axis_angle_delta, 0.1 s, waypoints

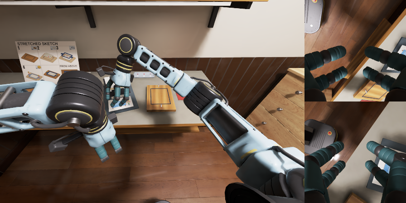R 509 28 168, -16 44 -88, 94 34 0, 34, tips 19 -25 131, 19 25 131, -19 25 131, -19 -25 131. L 342 69 152, 25 8 -97, 91 33 26, 23, tips 19 20 109, 19 -20 109, -19 -20 109, -19 20 109. Base. Head -17 43. Camera 128 -19 481, 70 -22 -67, -30 -95 0

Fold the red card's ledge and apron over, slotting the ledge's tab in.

right position: 0.3 -0.3 -0.2; rotation: 0.80 0.60 0.00 0.3; gripper: 3.5; thumb: 0.0 -0.1 0.0; index: 0.0 0.0 0.0; middle: 0.0 0.0 0.0; ring: 0.0 0.0 0.0
left position: 0.3 -0.3 -0.1; rotation: 0.73 0.68 0.06 0.4; gripper: 2.3; thumb: 0.0 0.0 0.1; index: 0.0 -0.1 -0.1; middle: 0.0 -0.1 -0.1; ring: 0.0 0.1 -0.1
base: 2.6 -2.1 -3.4
